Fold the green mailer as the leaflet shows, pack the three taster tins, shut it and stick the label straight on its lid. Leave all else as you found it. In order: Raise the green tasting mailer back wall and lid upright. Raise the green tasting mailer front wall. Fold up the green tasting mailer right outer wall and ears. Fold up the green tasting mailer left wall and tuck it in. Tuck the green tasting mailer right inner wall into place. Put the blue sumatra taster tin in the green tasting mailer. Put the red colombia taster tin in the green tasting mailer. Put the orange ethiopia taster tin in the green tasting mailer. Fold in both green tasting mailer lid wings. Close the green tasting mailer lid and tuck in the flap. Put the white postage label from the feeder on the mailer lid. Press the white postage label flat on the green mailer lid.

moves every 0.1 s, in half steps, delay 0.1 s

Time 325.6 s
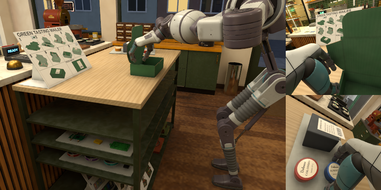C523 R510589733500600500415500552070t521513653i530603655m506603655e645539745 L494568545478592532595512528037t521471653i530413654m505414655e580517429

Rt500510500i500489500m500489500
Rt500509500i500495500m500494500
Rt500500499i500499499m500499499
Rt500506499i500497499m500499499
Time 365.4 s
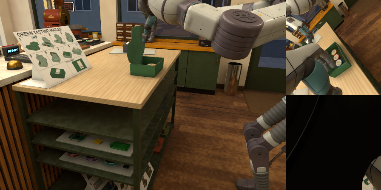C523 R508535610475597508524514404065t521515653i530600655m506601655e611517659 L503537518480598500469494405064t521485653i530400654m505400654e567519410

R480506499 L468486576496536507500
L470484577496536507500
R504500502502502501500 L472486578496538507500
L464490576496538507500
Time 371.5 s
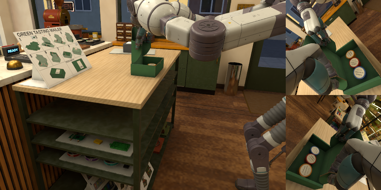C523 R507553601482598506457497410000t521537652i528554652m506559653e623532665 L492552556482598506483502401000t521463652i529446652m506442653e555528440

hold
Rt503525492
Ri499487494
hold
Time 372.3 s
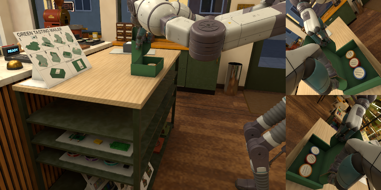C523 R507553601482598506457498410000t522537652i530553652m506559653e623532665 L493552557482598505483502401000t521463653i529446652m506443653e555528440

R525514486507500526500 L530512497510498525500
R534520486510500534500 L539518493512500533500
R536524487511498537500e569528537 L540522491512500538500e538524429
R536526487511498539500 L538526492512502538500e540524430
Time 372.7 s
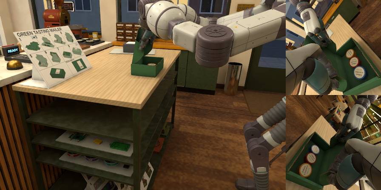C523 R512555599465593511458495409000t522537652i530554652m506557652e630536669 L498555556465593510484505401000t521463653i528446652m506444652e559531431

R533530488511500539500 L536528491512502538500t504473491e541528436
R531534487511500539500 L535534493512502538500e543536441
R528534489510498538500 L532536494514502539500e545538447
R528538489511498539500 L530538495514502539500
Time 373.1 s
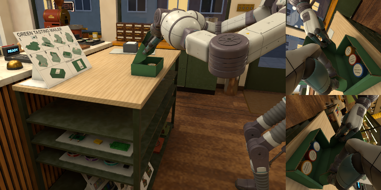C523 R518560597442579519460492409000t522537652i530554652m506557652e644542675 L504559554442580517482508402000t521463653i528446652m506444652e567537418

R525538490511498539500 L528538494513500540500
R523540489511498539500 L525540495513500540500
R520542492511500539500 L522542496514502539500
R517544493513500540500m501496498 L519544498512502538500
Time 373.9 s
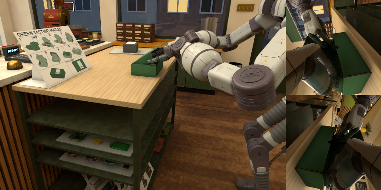C523 R524573595413542526466487407000t522537652i530554652m507557652e668565673 L510571552413541527477512404000t521463653i528446652m506444652e587560407

L501504503
hold
hold
R501500503503494499500t500513497i499493497m500498499
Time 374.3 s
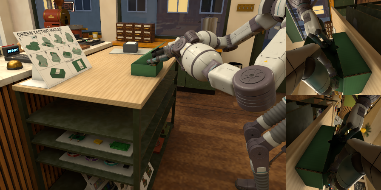C523 R524573595413541527465487407000t522537652i530554652m507557652e668565673 L510572552413541526477512404000t521463653i528446652m506444652e588560407

R501500507507488499500t501500500i500501500m500499500
R502498510508490497500t500499500m500501500
R502500510508494497500
R502500510508494497500t500501499i500503501m500502499
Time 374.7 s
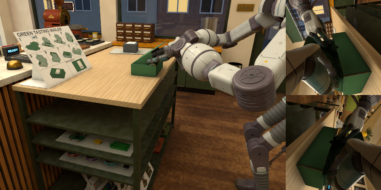C523 R524573596412541524470492405001t522533653i529553651m507557652e668560676 L510572553413541527477512404000t521463653i528446652m506443652e588560407

R504500511508494497500t500501499i500504501m500502500
R507494513t500498499i501509502m500506500
R515490510502500496500t500495500i501521502m500514502
R530478506502500496500t500492501i501532500m500519502
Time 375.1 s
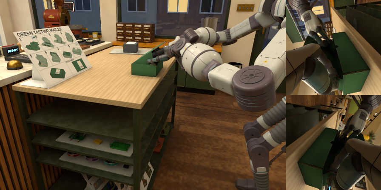C523 R525572598412541523473496404006t522532652i530556653m507561652e668554679 L510572553413541527476512404000t521462652i528446652m506442653e588560407

R548468502503498495500t500491501i500528500m500514501
R563458500503498495500t499495501i500516501m499514501
R568454507503498495500t499501500i500501502m499507501
R556462544496496489500t500502500i500497501m499505501
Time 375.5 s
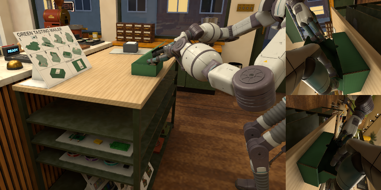C523 R535566599413543523474499404039t521524653i530587654m506581654e673548684 L510572553413541527476512404000t521462652i528446652m506442653e588560407

R535466578488496483500t500503500
R504448581480498477500t500502500
R482426554478498473500t500503500
R461410520475496469500t500503500
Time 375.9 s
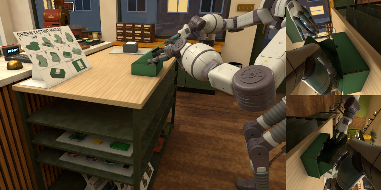C523 R541557612418555517475493403036t521527653i530583655m506584655e683531691 L510572553413541527476512404000t521462652i528446652m506442653e588560407

R452410494473496469500t500503500
R455432457473496469500t500503500 Lt506474491m501507496
R461460427475496469500t500503500
R465482404475496469500e397510468
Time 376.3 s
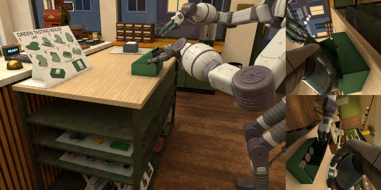C523 R534542607432573504475482405032t521531653i530583655m506584655e671523691 L510572553413541527476512404000t521462652i528446652m507442653e588560407

R465490397475496469500e399508465
R468496394472496470500e403514458
R470500395472496470500e407520453 Lt505479494i500510495m500506497
R474506397474496471500e416520453 L498500499497498501500t502492498i500504498m500502499
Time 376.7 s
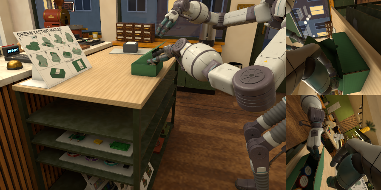C523 R528541586449585488473470409030t522532653i530583655m506584655e650526684 L510572553413541526476512404000t521462653i529446652m507442653e588560407

R481516401476496472500e425522453 L499500497495496502500t500501500i500499500m500499500
R495528426485498481500 L498502495492498503500
R509532460493500492500 L497500492492502503500t500501500i500499500m500499500
R513522488 L496500489492504503500m500499500
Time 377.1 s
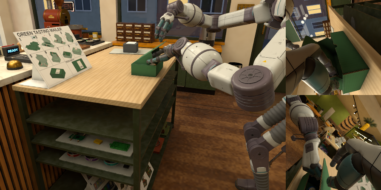C523 R526545568464590475469464412030t522532653i530583655m506584655e635530675 L510572552412541524478508403001t521464653i529444652m507441653e588560408

L500498491493504501500t500502500i499498501m500497500
L502496487496502500500t500505500i499491501m500490501
L508492484496500498500t500507500i499482501m500483500
R501502498t501498500 L526482480496502498500t501509500i500474499m499483500
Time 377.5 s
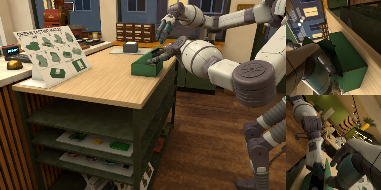C523 R527546567464590475469463413030t521533653i530583655m506584655e636531675 L510572550412541524476504403011t521467653i528438654m507434654e586556405

L542468479496502498500t501508501i501480500m499485501
L533476483t500504500m499491501
L514490494t500501500i501497501m499495501
L500500500498500499500t500498500
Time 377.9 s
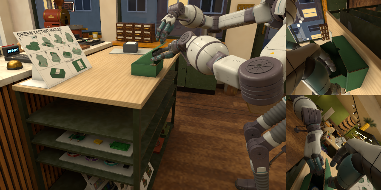C523 R527546567464590475469463412031t521532653i530583655m506584655e636531675 L516567546412542523475502403039t521475653i529415654m506416654e588552400

R497502501 Lt500497500i501500501
Lt500497500
Rt501499501 Lt500497500
L513492491t500497500
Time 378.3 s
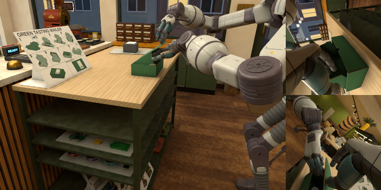C523 R527547567464590475469463413030t521532653i530583655m506584655e636531675 L516567546413543523475501403037t522472653i530415655m506416655e587551401

L540474478498502499500t500497500
L545464455496502498500
Rt502499500 L519470427
R508508497t502499500 L485486405
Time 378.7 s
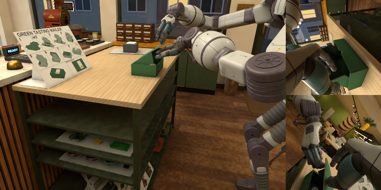C523 R527547567464590475469463413031t521532654i530583655m506584655e636531675 L523562540413543523474500403034t522469653i530415655m506415655e590547395

R519526494 L466494400
R530544490 L459488421498496495500t500504500i500497500m500496500
R531554491 L465478462496486485500t500507500i500493500m500493500
R528558494 L470468496495478475500t500510500i500490500m500490500
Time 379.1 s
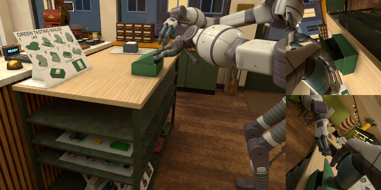C523 R531552565464590475469463412031t522532653i530583655m506584655e639533676 L516560522414546521476500403037t522471653i530413655m506413655e598532381

R521562497e524522505 L474468512492474471500t500511500i500489500m500489500
R517564497t501497500i500503500m500503500e522520505 L472468515492472471500t500511500i500489500m500489500
R513562496t501492500i500507500m500506500e520522501 L474474516492472471500t500511500i500489500m500489500
R511552496t501487500i500509500m500509500e514522498 L475478519492472471500t500511500i500489500m500489500
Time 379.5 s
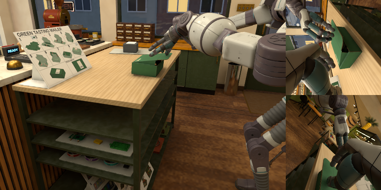C523 R536564565464590475469463413032t522532653i530585655m506585655e643538677 L511554523422562504494499400063t522484653i530400655m506400655e590532388

R505528498t501487500 L474482525492472471500t500512500i500489500m500489500
R502510501t500490500 L474488534492474471500t500512500i500489500m500489500
Rt500493500 L473494540491474473500m500492500
L473500545491474473500
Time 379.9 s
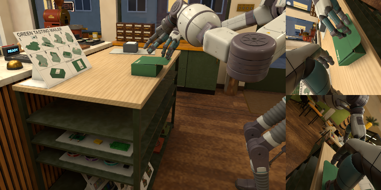C523 R537570564464590475469463413052t522520653i530593655m506593655e645541677 L507552528437576488511493401092t521498653i530386655m506386655e577534403

Rt500497500 L474504547493474474500
Rt500499500 L473504549494474472500
Rt499500500 L473506549492474471500
Rt499501501 L473506549491474473500e453486593
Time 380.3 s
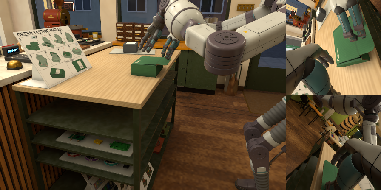C523 R537570564464590475469463412054t522518653i530593655m506593655e645541677 L502553536456586474527485405097t521501653i530384655m506384655e565535421

Rt499502501 L474508547493474474500
Rt500503501 L474506547493474474500
Rt500503500 L473508545493474474500
L473508545493474474500
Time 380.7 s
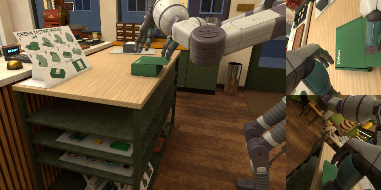C523 R537570564464590475469463412052t521520654i530593655m506593655e645541677 L498554545480591463540473412097t521501653i530384655m506383655e556533440

Rt500502499 L471508544493474474500
Rt500502499 L472508546493474474500
L470508546493474474500
L473510545493474474500
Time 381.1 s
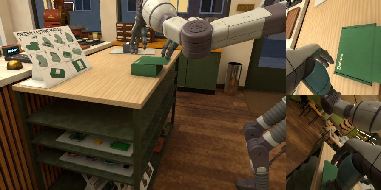C523 R537570564464590475469463413049t521523653i530593655m506593655e645541677 L493556554505590457549460422097t521501653i530384655m506383655e551530459

L472512542493474474500
Rt500499501 L476514544495476475500
L480520544494478477500
L491532549495482484500
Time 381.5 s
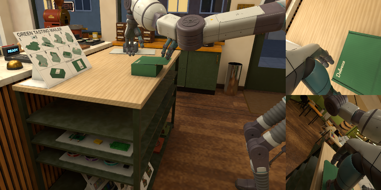C523 R537570564464590475469463413049t521524653i530593655m506593655e645541677 L489558563531585456552447434097t521501653i530384655m506383655e549526478

Rt500499500 L508556560497490492500
L517560556
L511538532
hold
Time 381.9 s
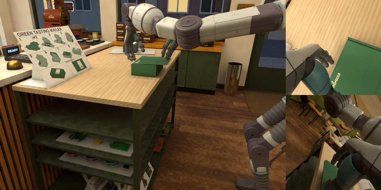C523 R537570564464590475469463413048t521524653i530593655m506593655e645541677 L491568574539581457553442438097t521501653i530384655m506383655e551527493

Rt500498500
L501500498
hold
hold
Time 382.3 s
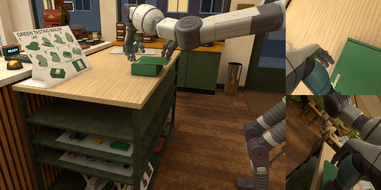C523 R537570564464590475469463413050t521523653i530593655m506593655e645541677 L491568574538582457553442438097t521501653i530384655m506383655e551528493

hold
L500500500
R501500498
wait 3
L505512503498512499500
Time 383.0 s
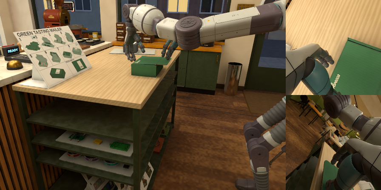C523 R537570564464590475469463413050t521523653i530593655m506593655e645541677 L491568574538582457553442438097t521501653i530384655m506383655e551528493

R498502499500498500500 L511520505496522498500
R488518494504494502500 L510518507496518498500
R477534488508488502500t500501500 L504506504498508499500
R477540488511484501500
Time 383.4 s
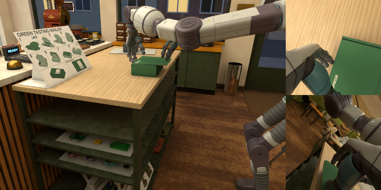C523 R536572563464590475471464411050t521522653i530593655m506593655e644541676 L492571575534581451546441434097t521501653i530384655m506383655e551529494

R481534493511484501500
R485530499510482503500
R486528502510482503500t499498500
R487522503t499497501
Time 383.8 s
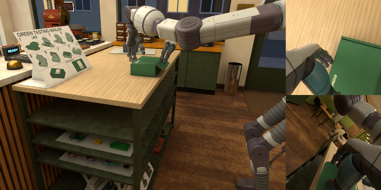C523 R533577562466591478483471406047t522526653i530593655m506593655e638543672 L492571575534581451546441434098t521501653i529382654m506383655e551528495

Rt499495501
Rt498494501 Li501503500
Rt498492501 Li501504500
R503506499t498491501
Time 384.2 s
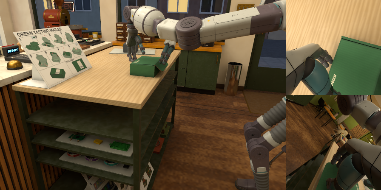C523 R532578563466592479485473405045t522527653i530593655m506593655e637543671 L492571575534581452546441434098t521501653i529381654m506383655e551528495

R511500496499498497500 Li501505501
R521494493503496486500t499490501
R527488491505492473500t500490501 Li501505501
R529482492507490468500e462468490
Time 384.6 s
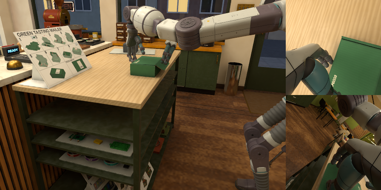C523 R535577562472594480486476404051t520522653i530593655m506593655e636542671 L492571575534581452546441434097t521501653i530384654m506383655e551529494

R530480495506490465500e461466489 Le496492498
R527476500509492464500t501501500
R527476505509492464500t501505500
R526476506509492464500t501506500 Li500499500
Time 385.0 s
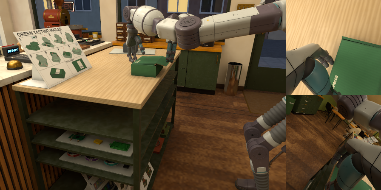C523 R542573561495599485487484402055t521517654i530593655m506593655e629535669 L492571575534581451546441434096t521501653i530386655m506383655e551528494

R523476507507492463500 Li500498500
R514476507509492464500
R510482507508492466500 Li500498500
R504488504505494478500
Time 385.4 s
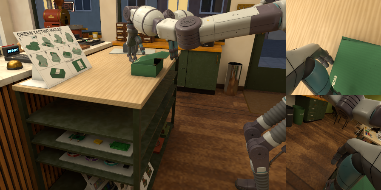C523 R547568563520598491490492401050t521522654i530593655m506593655e622531665 L492571575534581451546441434097t521501653i530384655m506383655e551528494

hold
R500498500
R500498500
hold
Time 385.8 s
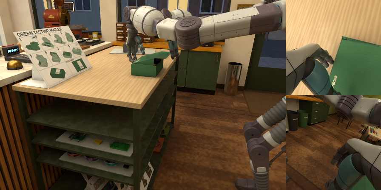C523 R548567564527596492492494401050t521522654i530593655m506593655e619530663 L492571575534581451546441434097t521501653i530383655m506383655e551528494

hold
hold
L501500498
hold
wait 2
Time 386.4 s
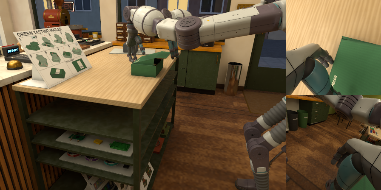C523 R548567564527596492492494401050t521522654i530593655m506593655e619530662 L492571574534581451546441434097t521501653i530383655m506383655e551528494

R489506508
R479512514e494496495
R472512515
R470506510502500501500
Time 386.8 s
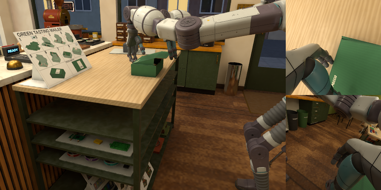C523 R545568565527596492492494401050t521522654i530593655m506593655e618530662 L492571574534581451546441434097t521501653i530383655m506383655e551528494

R471502508503500508500
R474500507505500516500t499500499
R473502509507498526500 Li501502500
R473504509510496534500t496499499 Li501504501
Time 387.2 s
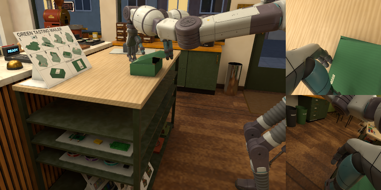C523 R540569567520598494492496400049t525524654i530593655m506593655e617529661 L492571574534581452547441434099t521501653i528379654m506383655e551527494

R473506509511498539500t494499500 Li502506501
R472506511511498539500t493498500e519488521 Li503508502
R476506508508498533500t492498500e516490517 Li504510502
R480504508506498528500t492498500 Li504510502
